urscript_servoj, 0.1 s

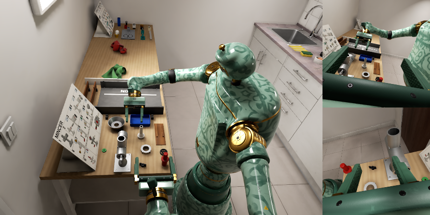R joints 58 40 -52 96 -92 75 -77, 489 -67 1027, -4 87 -49, 100 4 0, 64. L joints 41 85 -43 105 -26 81 -121, 397 281 1163, 6 -100 0, -100 -6 0, 110. Torso joints 347. Base. Camera 439 743 1811, -8 -76 -65, -100 3 8
servoj([1.0085, 0.6921, -0.9056, 1.6697, -1.5984, 1.3056, -1.3417]) # right
rq_move(108) # right
servoj([0.7215, 1.4884, -0.7530, 1.8335, -0.4602, 1.4131, -2.1076]) # left
rq_move(0) # left
set_torso([0.347])
set_base([0.000, 0.000, 0.0000])

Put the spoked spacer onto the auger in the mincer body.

servoj([1.1356, 0.7442, -1.0374, 1.9277, -1.8305, 1.3609, -1.0116]) # right
set_base([0.000, 0.000, 0.0004])
